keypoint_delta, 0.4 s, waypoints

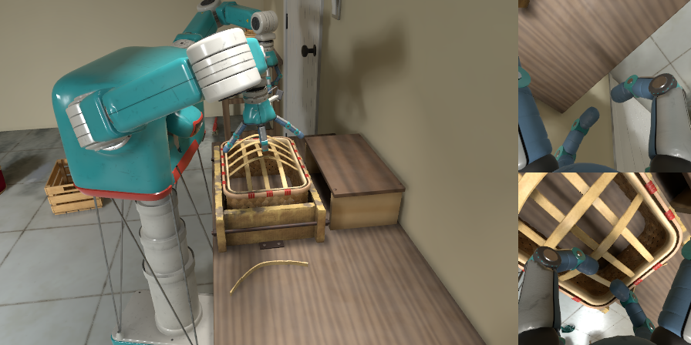R 0 422 878, 12 99 1, 11 -1 -99, 21, tips 0 -17 112, 96 0 108, 0 17 111, -96 0 109. L 11 402 1325, 0 100 0, -99 0 -12, 21, tips 0 17 111, 96 0 109, 0 -17 111, -96 0 109. Base. Camera 628, -2 49 87, 100 3 0

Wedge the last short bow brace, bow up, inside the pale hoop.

R517480490468501499468502499i499500500m500500500r499500500 L500500500505500500496500499t500500500i500500500m500500500r500500499 B500500500
